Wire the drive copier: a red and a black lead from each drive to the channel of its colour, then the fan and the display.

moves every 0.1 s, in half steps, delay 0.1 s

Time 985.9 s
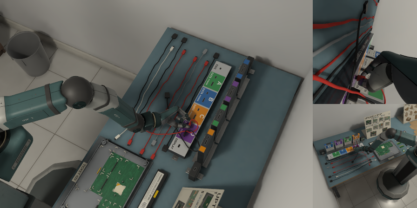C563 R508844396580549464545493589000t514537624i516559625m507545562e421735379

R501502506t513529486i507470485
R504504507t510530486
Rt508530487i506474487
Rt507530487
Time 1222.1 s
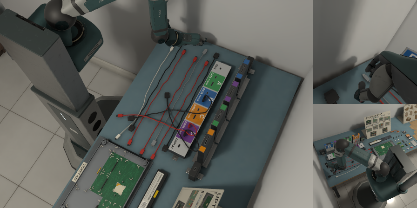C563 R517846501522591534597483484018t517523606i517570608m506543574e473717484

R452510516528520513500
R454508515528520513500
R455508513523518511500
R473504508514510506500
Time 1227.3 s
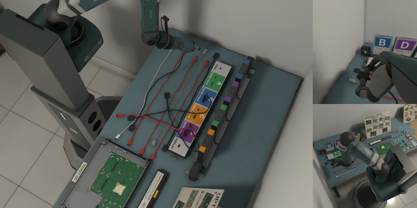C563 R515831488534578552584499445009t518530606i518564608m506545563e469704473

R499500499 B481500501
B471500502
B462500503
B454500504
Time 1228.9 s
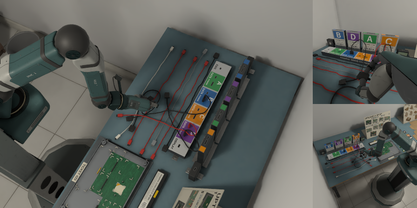C563 R466831415532578554586499449009t518530606i518564608m506545563e422704399

B466500502
B476500502
B486500501
hold
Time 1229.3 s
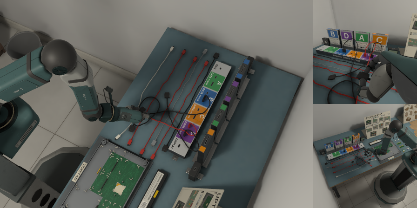C563 R460831406532578554586499450009t518530606i518564608m506545563e416704390

hold
hold
hold
hold
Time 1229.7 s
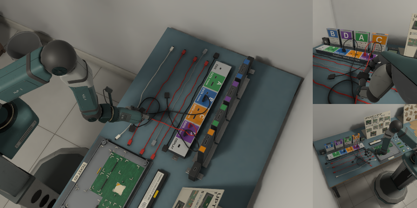C563 R460831406532578554586499450009t518530606i518564608m506545563e416704390

hold
hold
R545492505
R592484508
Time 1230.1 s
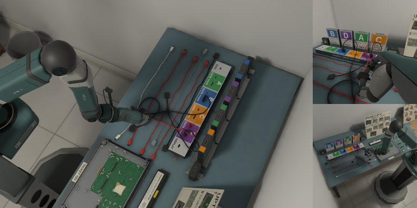C563 R464831407532578554586499449009t518530606i518564608m506545563e416704390

R611482510498500501500t500504499i501493497
R610484508t500505498i501492496
R610484505498502501500t501506498i502491496
R611484503t501507497i502490495
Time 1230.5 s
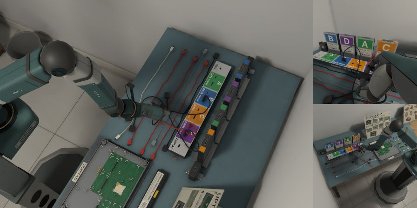C563 R487827409531579553586500449009t518530607i518563608m506545563e416705389

R611482503t501509496i502489494
R608480502t500510496i502488494
R608474502500502500500
R608470500
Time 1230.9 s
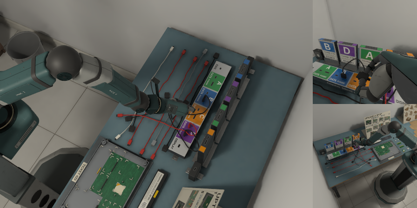C563 R511823410532579552585500448009t518529607i518563608m506545563e419710389

R607464498499502498500
R603460496497500500500
R601458495
R597462493500502500500
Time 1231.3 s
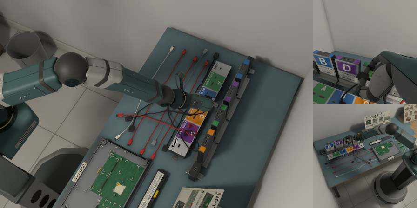C563 R533815410531580551585500448009t518529607i518563608m506545563e423719388

R579486492500502500500
R556512493
R529530494
R510534497t501508496i502490495
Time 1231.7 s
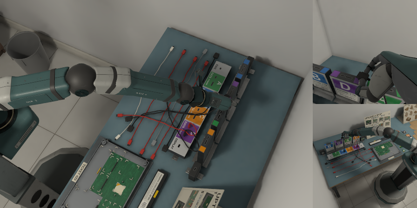C563 R546816409531581550585500447009t518529607i518563608m506545563e426734387

R500522497t500507496i501491495
R499508498t500503498i501494497
hold
R500500500500500500500
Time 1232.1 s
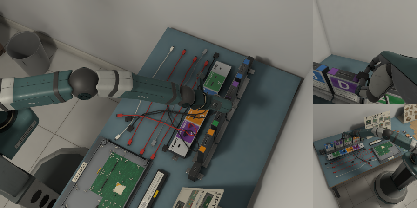C563 R546818409532580550585500447009t519529607i518563608m506545563e426736387

R500502500i501495497
R500508500497498503500t499501499i500496498
R498514501495496504500m500499502
R498512501502500499500t499500500i500497499m500499503
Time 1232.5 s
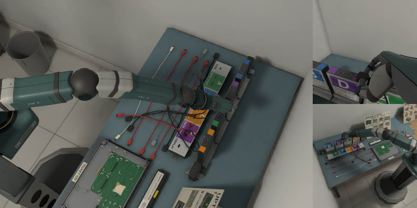C563 R546820409530582549585500448010t518529607i518563608m506545563e426738387

R499506498508506494500m500499504
R499506498512510493500
R499508498511508494500m500500502
R499510498506504495500
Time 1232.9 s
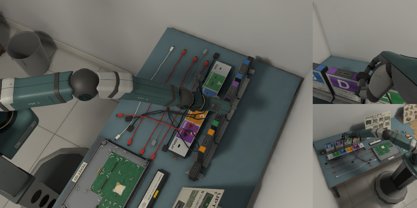C563 R546821409536577553583500444009t518529607i518563608m506544567e426738387

R499510498m500500501
R497512497m500500501
R497512497t499502499
Rm500500502
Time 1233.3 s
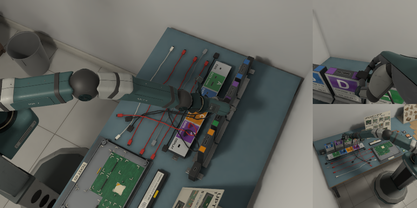C563 R546822408538576553582499443009t519529607i518563607m506544567e426738387

Rt499501499
R500508500501500502500
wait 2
R498506501t499502499i500497499m500500502
Rt499505498i501494498m500500501
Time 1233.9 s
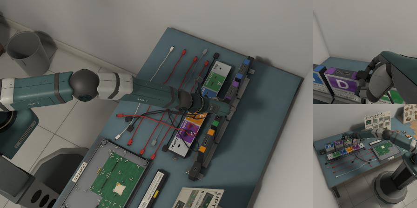C563 R546822408538576553582499443009t519529607i518563607m506544568e426738387

R498504501t500508497i502491497m500500499
Rt500509496m500500497
hold
Ri501491496m500500497
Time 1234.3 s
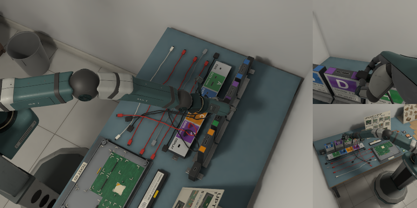C563 R546822408537576553582500443008t519529607i519562608m507544567e426738387

hold
R500502500
R500500500t500509496m500501498
R498484501
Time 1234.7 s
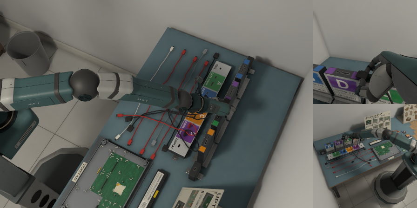C563 R546822408537576553582500443008t519530607i518562608m507544564e426738387

R495468504
R482458507493494498500t499506497i501493497
R467462507486488499500t499504498i501495498
R460478504477482498500
